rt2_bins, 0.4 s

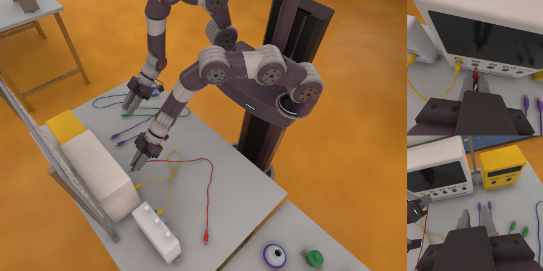R 476 -292 187, 75 0 -67, -1 -100 -1, 28. L 589 -94 111, 73 0 -69, -1 -100 0, 13. Base. Camera 745 423 966, -42 -42 -80, -73 68 2

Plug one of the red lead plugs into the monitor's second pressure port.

0 128 128 128 128 128 128 180 132 128 127 128 128 128 255 128 128 128
